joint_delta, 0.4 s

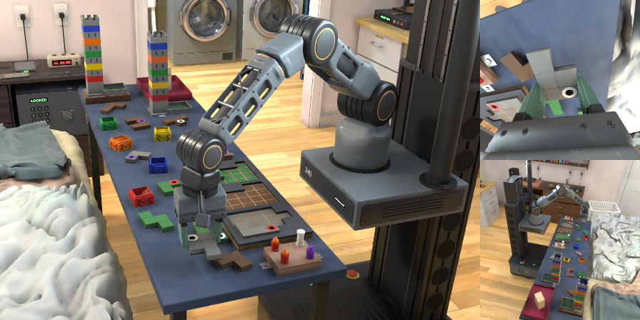R joints -24 47 79 0 54 117, 560 220 60, 0 0 -100, 100 -6 0, 55. Torso joints 358. Base. Camera 856 1206 707, -33 -85 -42, -94 34 3

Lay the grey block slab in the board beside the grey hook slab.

R546343788502371431490 B500500500
